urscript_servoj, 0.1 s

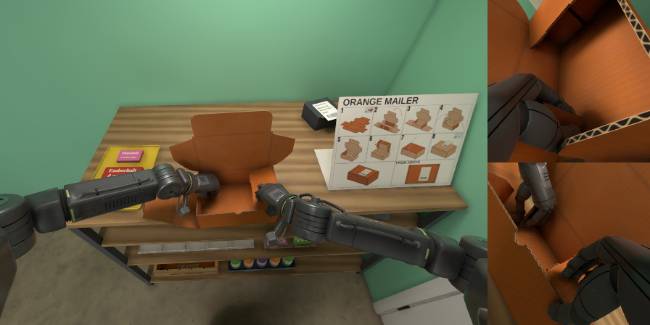R joints 34 47 -70 126 6 -60 54, 440 -80 81, 24 6 -97, 86 45 24, 35, tips 13 16 104, 17 61 105, 3 67 105, -11 64 103, -23 64 92. L joints 61 39 -94 91 61 -26 -6, 523 80 15, 18 0 -98, -43 90 -8, 0, tips 11 -35 103, 17 -45 105, 3 -43 105, -11 -42 102, -23 -40 92. Torso joints 804. Base. Head -3 49. Camera 128 -4 631, 65 -3 -76, -5 -100 0
servoj([0.5955, 0.8171, -1.2173, 2.2026, 0.1016, -1.0411, 0.9507]) # right
rq_move(145) # right
set_thumb([0.013, 0.016, 0.104]) # right
set_index([0.017, 0.061, 0.105]) # right
set_middle([0.003, 0.067, 0.105]) # right
set_ring([-0.011, 0.064, 0.103]) # right
set_little([-0.023, 0.064, 0.092]) # right
servoj([1.0722, 0.6892, -1.6478, 1.5909, 1.0568, -0.4617, -0.0997]) # left
rq_move(255) # left
set_thumb([0.011, -0.035, 0.103]) # left
set_index([0.017, -0.045, 0.105]) # left
set_middle([0.003, -0.043, 0.105]) # left
set_ring([-0.011, -0.042, 0.102]) # left
set_little([-0.023, -0.040, 0.092]) # left
set_torso([0.804])
set_base([0.000, 0.000, 0.0000])
set_head([-0.0515, 0.8608])

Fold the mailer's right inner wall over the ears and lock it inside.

servoj([0.6312, 0.8019, -1.2233, 2.1782, 0.1927, -1.0597, 0.9147]) # right
rq_move(147) # right
set_thumb([0.013, 0.017, 0.104]) # right
set_index([0.017, 0.062, 0.105]) # right
set_middle([0.003, 0.068, 0.106]) # right
set_ring([-0.010, 0.062, 0.102]) # right
set_little([-0.023, 0.063, 0.092]) # right
servoj([1.0707, 0.6821, -1.6560, 1.5741, 1.0722, -0.4558, -0.1156]) # left
set_thumb([0.013, -0.062, 0.088]) # left
set_index([0.016, -0.024, 0.093]) # left
set_middle([0.004, -0.032, 0.099]) # left
set_ring([-0.010, -0.042, 0.101]) # left
set_base([0.000, 0.000, -0.0001])
